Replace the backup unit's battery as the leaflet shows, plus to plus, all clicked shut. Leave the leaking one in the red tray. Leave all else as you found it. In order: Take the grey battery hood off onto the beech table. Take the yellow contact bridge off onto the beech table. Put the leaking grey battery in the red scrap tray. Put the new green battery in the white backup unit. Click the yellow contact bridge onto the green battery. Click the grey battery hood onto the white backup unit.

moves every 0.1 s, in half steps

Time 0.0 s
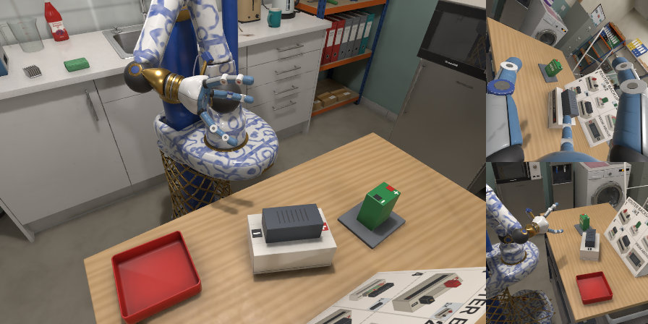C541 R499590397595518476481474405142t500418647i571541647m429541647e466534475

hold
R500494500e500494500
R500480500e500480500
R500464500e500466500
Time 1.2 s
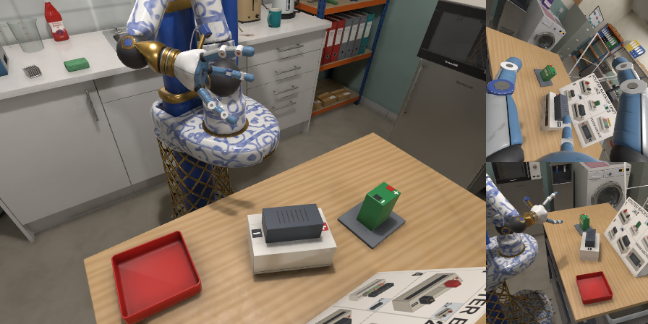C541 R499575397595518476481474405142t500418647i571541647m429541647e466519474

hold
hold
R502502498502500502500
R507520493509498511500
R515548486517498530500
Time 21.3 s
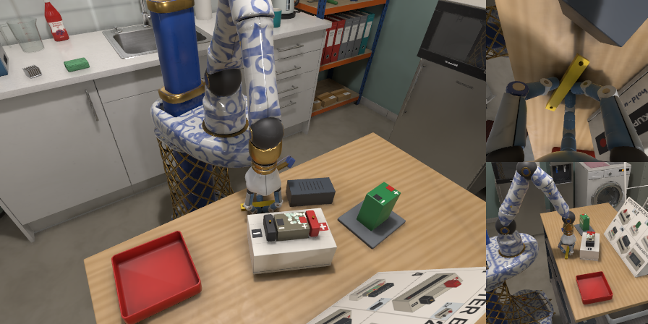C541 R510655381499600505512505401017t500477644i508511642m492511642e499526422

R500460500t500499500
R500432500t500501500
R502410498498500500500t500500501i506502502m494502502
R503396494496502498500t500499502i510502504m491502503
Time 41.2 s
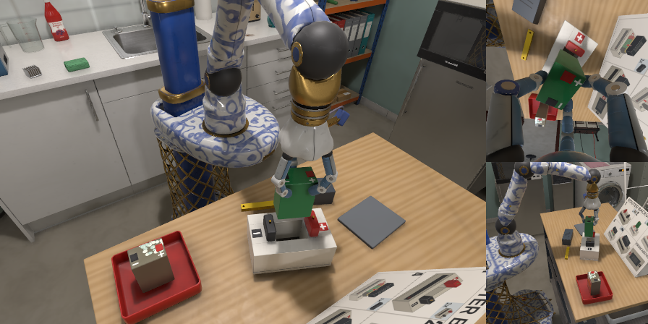C541 R524603348500600500512500401049t500458647i524515645m476515645e499525424

R504506481504502500500
R504526483
R501546494t500525492i488485492m511486493
R500550500i491484494m508484494
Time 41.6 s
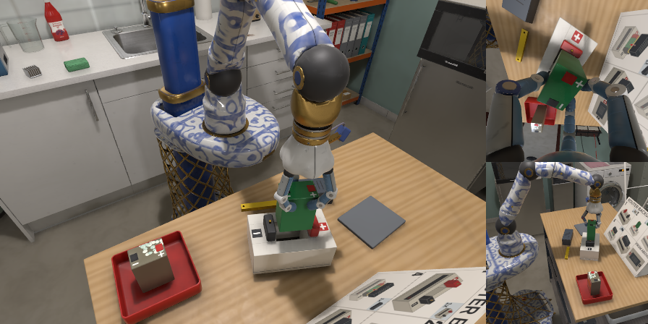C541 R524611345500600502511502401044t500461647i518518643m482517643e500527420

R498546500
R500536500i492484494
R500524500
R498510502
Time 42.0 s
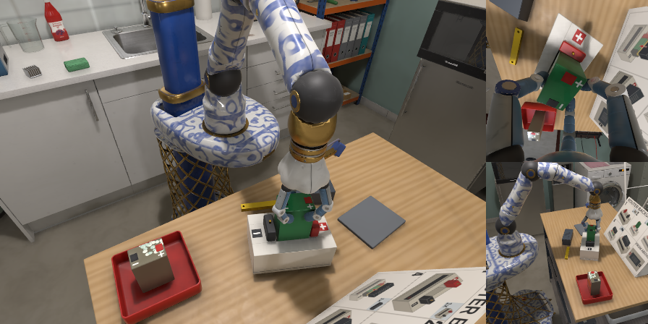C541 R524618345500600501511501401044t500460647i519517644m482517643e501529418

Ri493484494m507484494
hold
hold
R500504500i493484494m506483495
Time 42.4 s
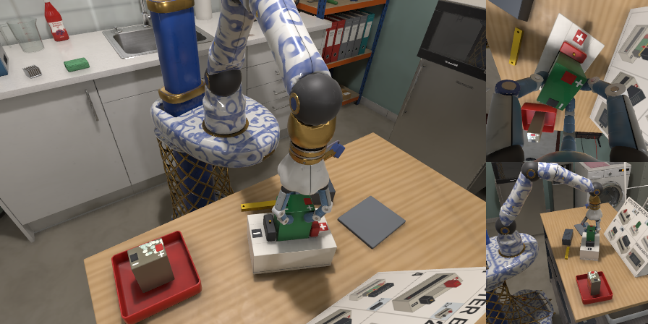C541 R524619346500600502511502401044t500460647i519517644m482517643e501529417

R500516500
R502534500
R502546500i494483495m505483495
R500548500
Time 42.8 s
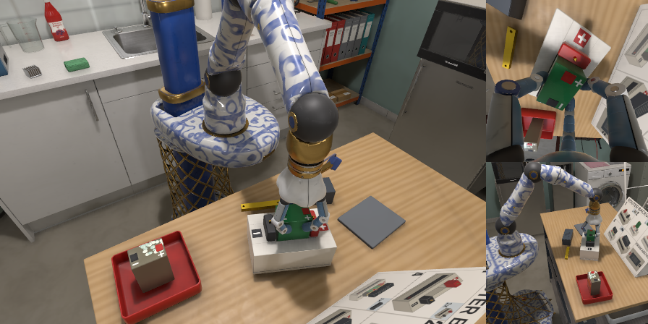C541 R524627346500600502511502401044t500460647i519516644m482516644e502530415

R500542500
R502530500
R502518500i495483494m504483495
hold
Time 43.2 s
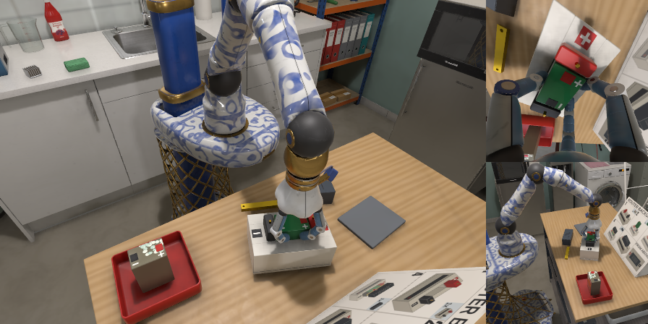C541 R524634345500600501512501401044t500459647i519516644m481516644e503532412

hold
R502502502t500520495i495491497m505491497
R502500502t500507499i499496499m501496499
Rt500499500i501500500m499500500
Rt500499500i501500500m499500500
Rt500499500i502500500m498500500
R500500502t500498500i503501500m498501500
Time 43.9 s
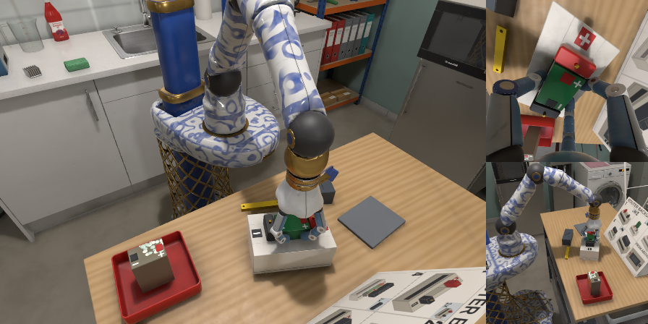C541 R524634345500600501511501401048t500456647i519517644m480517644e503532412

Rt500495500i509503501m492503501
Rt500490499i522508502m480508502
Rt500493499i520507502m479507502
Rt500498499i513504501m487504501
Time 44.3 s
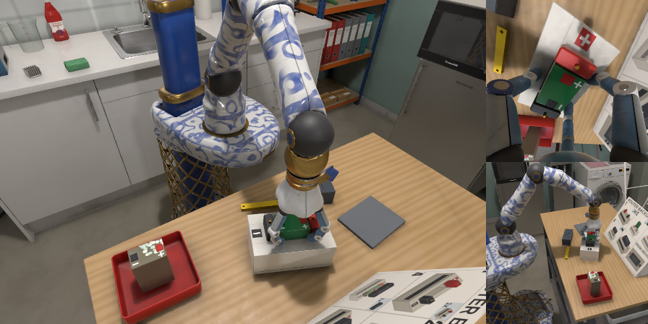C541 R524634346500600501511501401070t500449647i533522646m468522646e504532413

R500496500t500503500
R500486500t500505500
R498472502
R497446506498500498500t500502500
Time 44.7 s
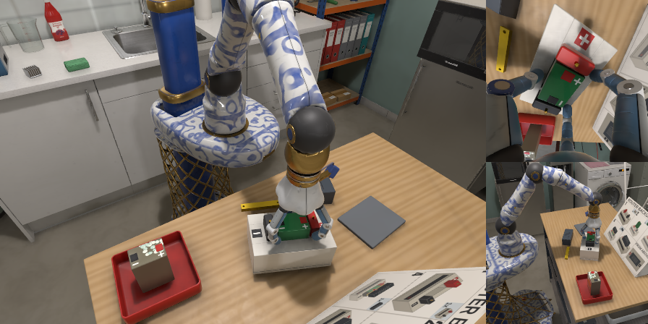C541 R524631346500600501511501401079t500452646i541524646m459524646e503531414

R494428517496500498500t500502500i498498500m502498500
R479440549492500499500t500508500i493495500m507495500
R467466580488500497500t500512500i490494500m510494500
R458486595485500496500t500512500i490494500m510494500
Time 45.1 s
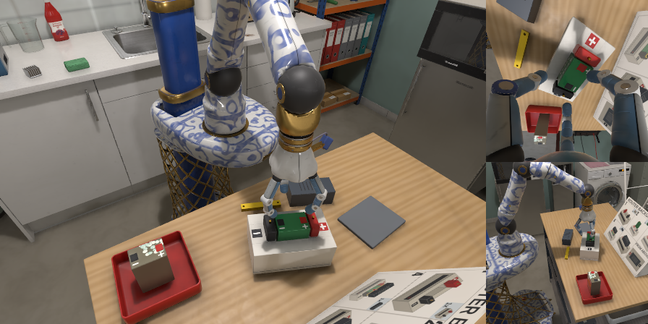C541 R520620355502600494511494401065t500459646i535520646m465521646e497522429

R457500599485500496500t500512500i490494500m510494500
R458518595487500495500t500503499i496498499m504498499
R464538589487500495500t500509498i489493497m512493497
R471564568490500497500t500502500i498499500m502499500
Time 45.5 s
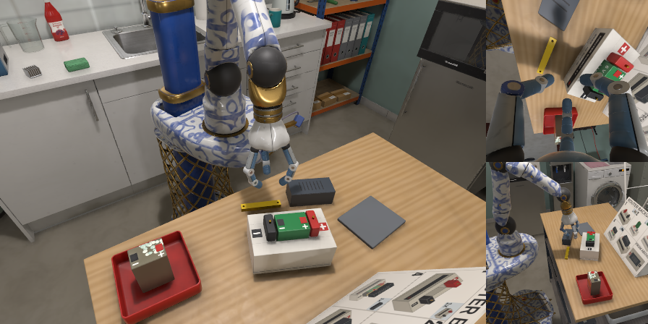C541 R513622373506599484511484402047t500469646i527516646m473516646e487516450

R479584547494500499500t500505499i494497499m506497499
R491592523t500498501i502501502m498501502
R497588508t500503499i496497499m505497499
R498566502t500498501i503501501m497501501
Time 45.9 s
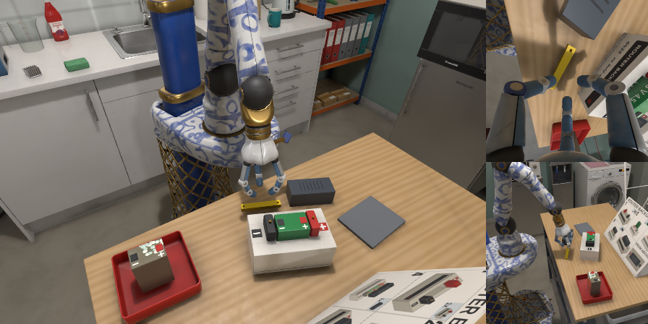C541 R509642382506598480511480403037t500472646i523513646m477513646e491517443

R498540500
R500518500
hold
hold
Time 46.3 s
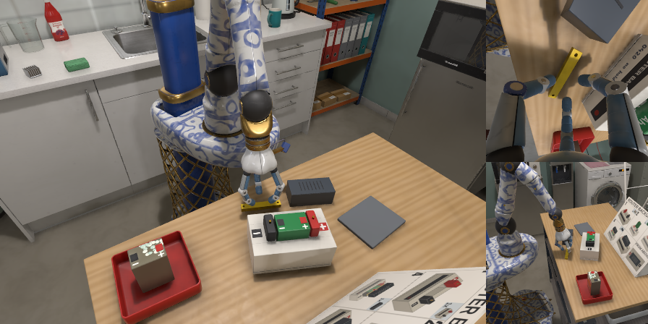C541 R509648382506598480511480403041t500471646i525514646m475514646e493519438

hold
hold
R500502500502500502500
R502504498508498503500
R503510494517498506500
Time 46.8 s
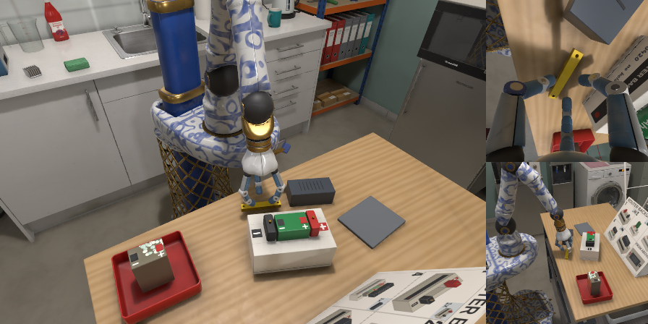C541 R509649382505599485512484402042t500471646i525514646m475514646e493519436

R503516492523498508500
R503526494521496508500
R503532494517496506500
R502530496510498503500
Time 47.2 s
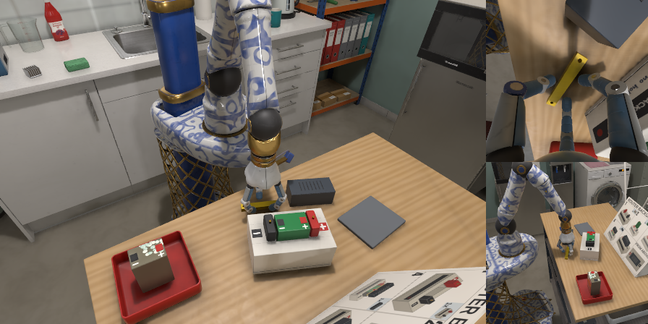C541 R510654381500600499515499401042t500471646i525514646m475514646e498523426

R500522500
R500512502
Rm501500500
Rt500502500i495498499m505497499
